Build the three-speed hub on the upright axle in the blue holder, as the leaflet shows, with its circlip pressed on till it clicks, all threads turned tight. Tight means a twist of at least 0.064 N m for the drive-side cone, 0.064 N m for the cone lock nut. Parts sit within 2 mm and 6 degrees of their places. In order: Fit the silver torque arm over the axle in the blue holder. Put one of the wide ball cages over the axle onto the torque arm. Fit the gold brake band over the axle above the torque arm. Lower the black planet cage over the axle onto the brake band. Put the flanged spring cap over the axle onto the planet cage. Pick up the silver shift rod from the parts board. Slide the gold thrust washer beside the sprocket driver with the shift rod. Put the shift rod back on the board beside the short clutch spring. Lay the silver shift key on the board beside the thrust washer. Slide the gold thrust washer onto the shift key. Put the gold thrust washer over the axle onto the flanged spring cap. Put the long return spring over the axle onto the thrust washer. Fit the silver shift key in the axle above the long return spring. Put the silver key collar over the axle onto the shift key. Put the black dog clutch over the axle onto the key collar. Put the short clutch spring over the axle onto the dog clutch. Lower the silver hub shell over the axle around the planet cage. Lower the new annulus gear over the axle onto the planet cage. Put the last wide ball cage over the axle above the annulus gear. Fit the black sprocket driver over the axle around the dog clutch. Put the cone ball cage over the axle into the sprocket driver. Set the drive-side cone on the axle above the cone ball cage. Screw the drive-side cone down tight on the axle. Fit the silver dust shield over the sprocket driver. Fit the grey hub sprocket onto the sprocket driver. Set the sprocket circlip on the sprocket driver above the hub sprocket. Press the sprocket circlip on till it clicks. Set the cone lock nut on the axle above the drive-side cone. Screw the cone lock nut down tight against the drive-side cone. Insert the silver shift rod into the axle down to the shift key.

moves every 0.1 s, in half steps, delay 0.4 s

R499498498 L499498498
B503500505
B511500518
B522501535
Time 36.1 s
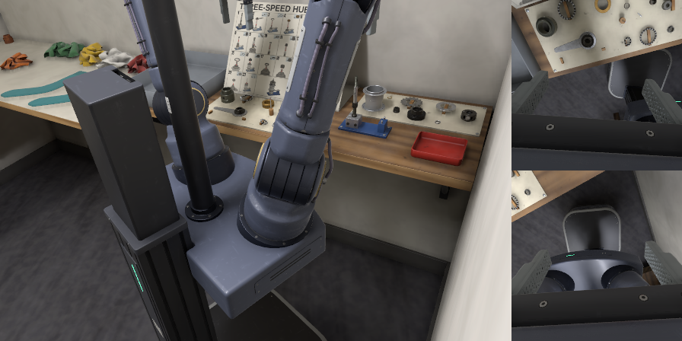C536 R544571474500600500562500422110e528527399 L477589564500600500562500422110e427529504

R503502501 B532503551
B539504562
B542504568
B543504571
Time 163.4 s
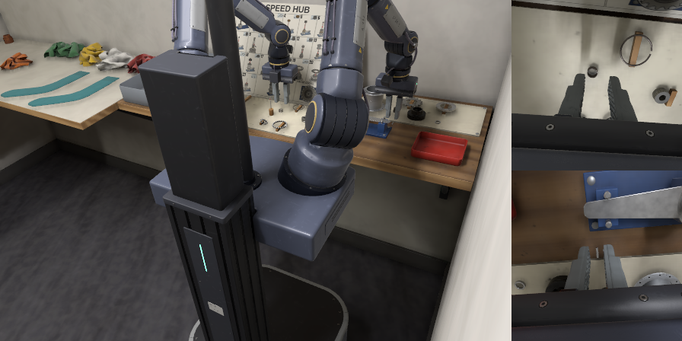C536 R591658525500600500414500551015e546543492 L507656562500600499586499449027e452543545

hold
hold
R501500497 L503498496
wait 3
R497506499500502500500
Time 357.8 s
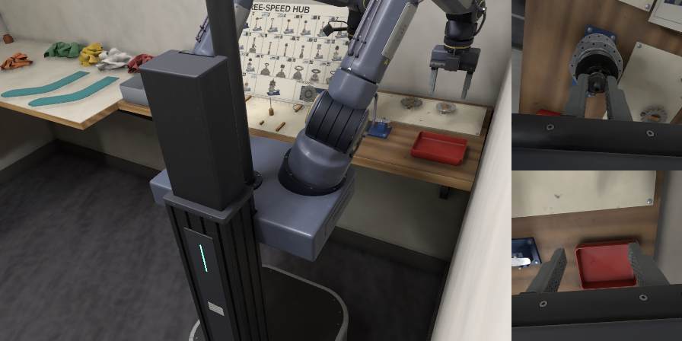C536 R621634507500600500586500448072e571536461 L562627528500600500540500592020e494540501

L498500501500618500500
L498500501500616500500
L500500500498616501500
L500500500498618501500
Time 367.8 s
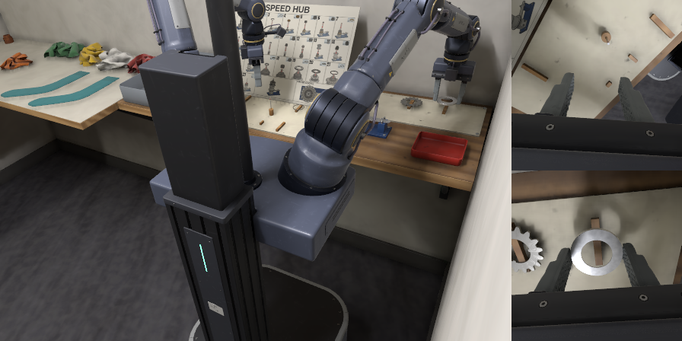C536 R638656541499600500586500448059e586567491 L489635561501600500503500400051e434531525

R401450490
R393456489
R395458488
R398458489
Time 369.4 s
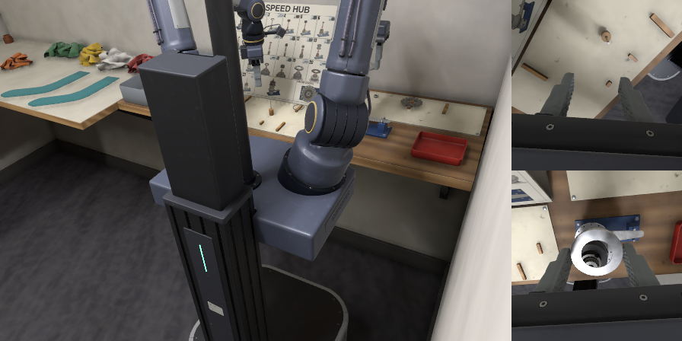C536 R567618534500600500586500448059e551529464 L488635561501600500503500400051e435531525

hold
hold
R495502491
R492506484
R486516476
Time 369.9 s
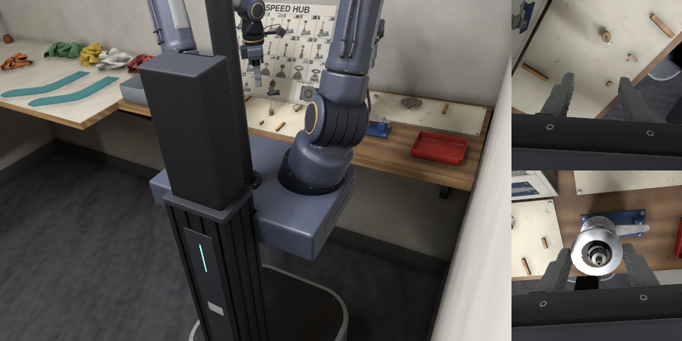C536 R565618534500600500586500448059e551529463 L489635561501600500503500400051e435531525

R483526471
R486534476
R492538484
R495536491
R498530496
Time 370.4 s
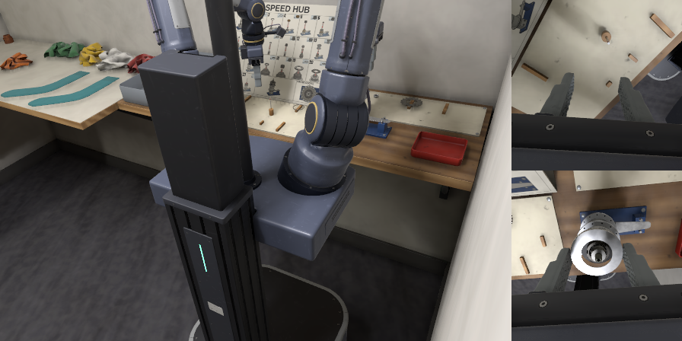C536 R564619532500600500586500448059e551528461 L489635561501600500503500400051e434531525

R499526498
R501522497
R501516497
R501510497
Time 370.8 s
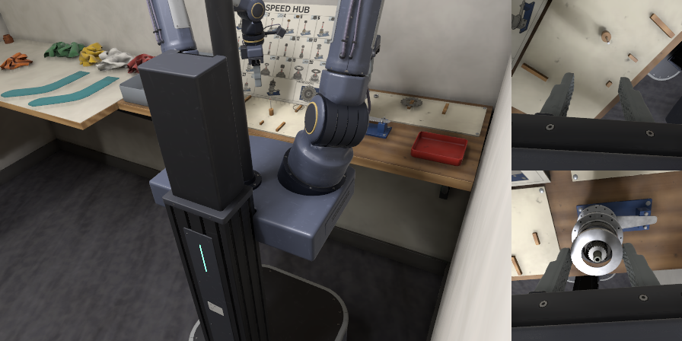C536 R562627528500600500586500448059e551529462 L489635561501600500503500400051e434531525

hold
hold
hold
R499498498500500500510
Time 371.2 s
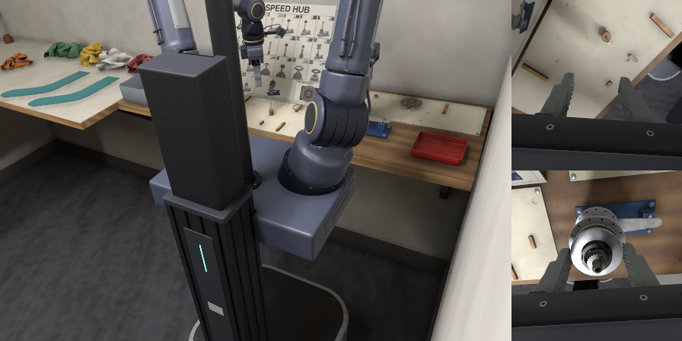C536 R562632528500600500586500448059e551529464 L489635561501600500503500400051e434531525

hold
hold
hold
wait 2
R499494498
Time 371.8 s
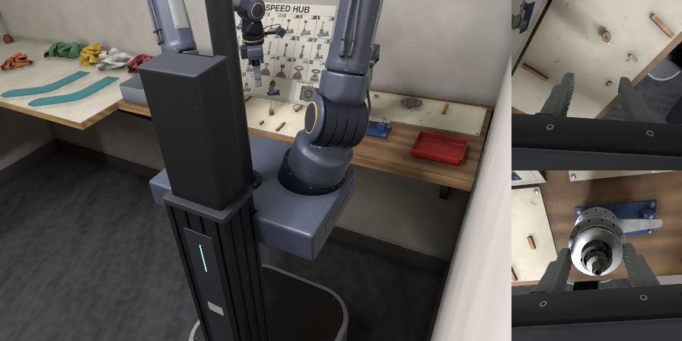C536 R562632528500600500586500448059e551529464 L489635561501600500503500400051e434531525

R499486498
R503474501
R508466503
R519466506500498500512
R531474513500496500500
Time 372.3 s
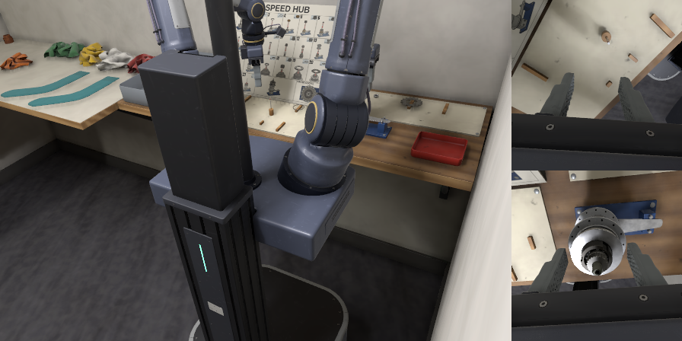C536 R562632528500600500586500448069e551529464 L489635561501600500503500400051e434531525

R547492521500496500500
R559516528500494500500
R572536535500492500500
R578548539502492499500
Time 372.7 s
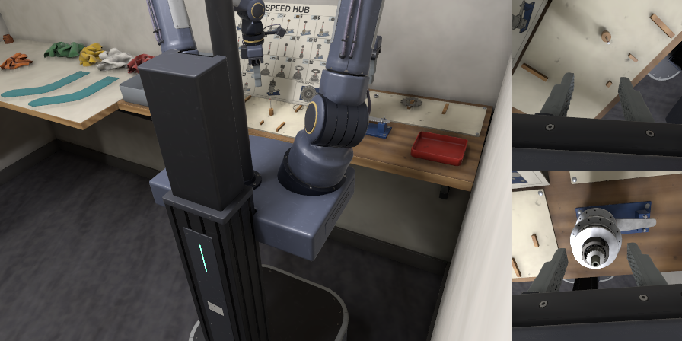C536 R564626529500600500586500449069e551529462 L489635561501600500503500400051e434531525

R581552540502492499500
R584554538501492497500
R583554539501492497500
R581554540502492499500
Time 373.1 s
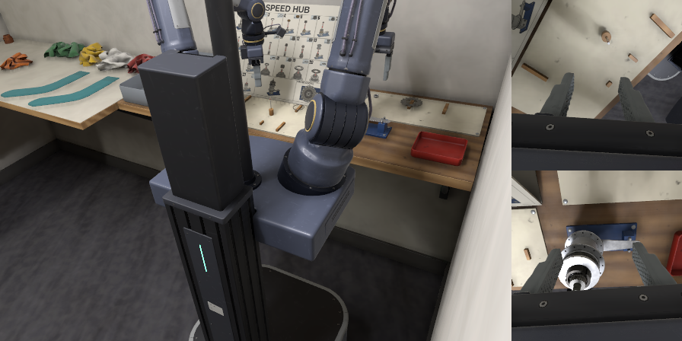C536 R575629535499600500588500453081e555532470 L489635561501600500503500400051e434531525

R581552540500492500500
R580552538500492500500
R571546533502492499500
R562540529502494499500
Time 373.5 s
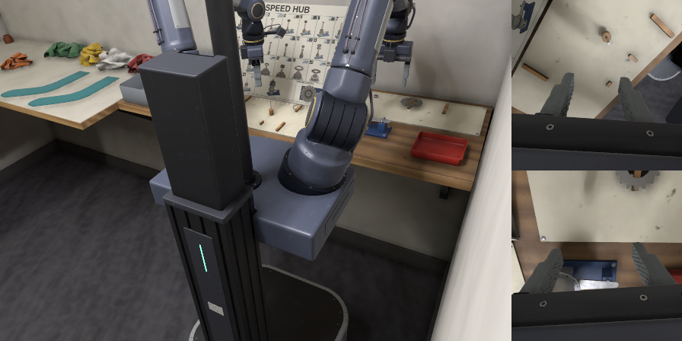C536 R594641545500600500591500458081e565545485 L489635561501600500503500400051e434531525

R545528522502496499500
R528518515
R515508508
R507502501
